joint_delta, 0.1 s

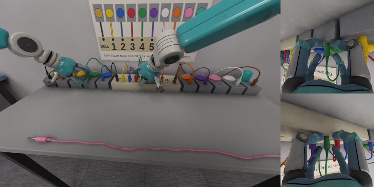R joints 85 26 -102 81 41 -38 37, 591 -13 62, 60 31 -74, 18 85 50, 31, tips 0 -20 122, 23 0 123, 0 24 123, -26 0 124. L joints 66 58 -85 80 98 -23 -57, 612 264 62, 50 -45 -74, 3 87 -50, 34, tips 0 19 121, 21 0 122, 0 -28 122, -28 0 122. Torso joints 428. Base. Head 0 35. Camera 165 0 278, 82 0 -57, 0 -100 0

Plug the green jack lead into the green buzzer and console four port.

R500503500502501500500507t500493502i501500500m500500500r499500500 L500503499504498500502501t500505502i503500501m500504501r504500500
